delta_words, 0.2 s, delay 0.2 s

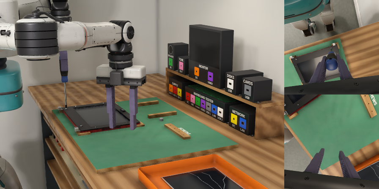R -60 391 1164, 0 100 0, 95 0 -30, 50. L -289 300 1562, 0 100 0, -23 0 97, 31. Base. Camera 489, 0 25 97, 100 2 0

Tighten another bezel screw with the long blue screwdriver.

R right 0 L down 3 near 2 cw 49 close 31 B500500500
